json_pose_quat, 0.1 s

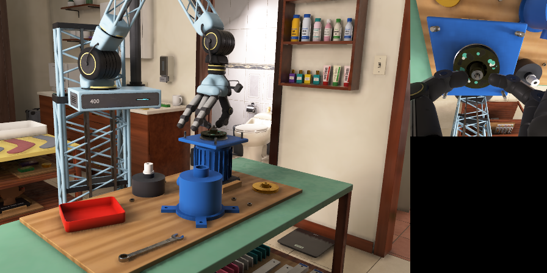R 634 218 1013, 1 -5 -100, 30 -95 5, 32, tips 0 -29 158, 30 124 157, 0 26 160, -30 124 157. Base. Camera 1687 -441 1240, -84 50 -21, 51 86 2
{"arm": {"position": [0.634, 0.218, 1.013], "rotation": [0.025, 0.988, 0.151, 0.003], "gripper": 0.032, "thumb": [0.000, -0.029, 0.158], "index": [0.030, 0.124, 0.157], "middle": [0.000, 0.026, 0.160], "ring": [-0.030, 0.124, 0.157]}, "base": [0.000, 0.000, 0.000]}

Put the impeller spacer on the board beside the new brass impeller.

{"arm": {"position": [0.634, 0.218, 1.010], "rotation": [0.024, 0.988, 0.151, 0.004], "ring": [-0.030, 0.124, 0.158]}}
